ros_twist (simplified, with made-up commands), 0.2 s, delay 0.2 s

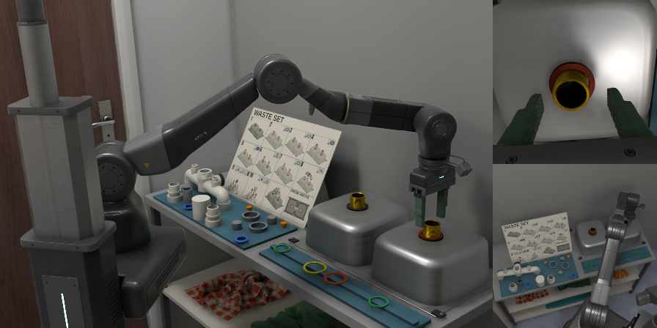R 231 -719 160, 0 0 -100, -77 64 0, 66. Base. Camera -1185 -648 781, 91 24 -33, 24 -97 -5

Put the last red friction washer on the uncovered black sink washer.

twist: {linear: {x: -0.087, y: 0.248, z: -0.024}, angular: {x: 0.00, y: 0.00, z: 0.00}}
gripper: {position: 0.068}
cmd_vel: {linear: {x: 0.000, y: 0.000}, angular: {z: 0.00}}
